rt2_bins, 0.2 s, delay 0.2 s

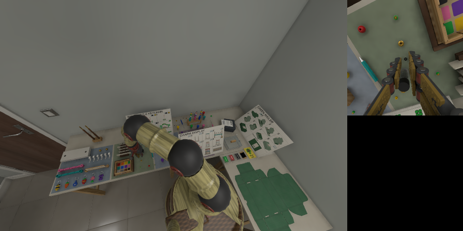R 486 335 52, 0 -1 -100, 45 89 -1, 16. Base. Camera 49 175 1109, 58 -21 -79, -33 -94 1

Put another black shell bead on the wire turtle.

0 128 128 127 128 128 128 225 128 128 128
